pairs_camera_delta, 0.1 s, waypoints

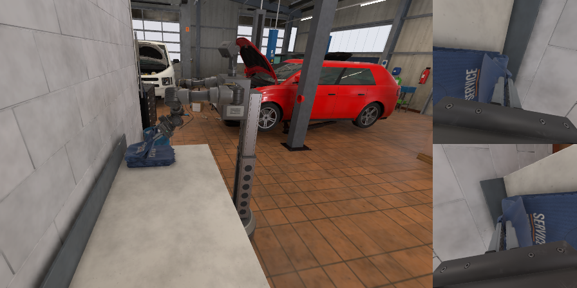R -505 -129 1680, -81 58 7, 54 71 45, 7. L -447 -41 1469, -81 58 6, -54 -70 -46, 6. Base. Camera 805, 4 -91 -40

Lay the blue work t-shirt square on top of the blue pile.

R: position x=+18 y=+19 z=+14 rotation rx=+0.3 ry=+0.6 rz=-1.7 grip=-2 | L: position x=+18 y=+19 z=+15 rotation rx=+0.3 ry=+1.0 rz=-2.0 grip=-2 | base forward=-1 left=+0 turn_left=+0.1
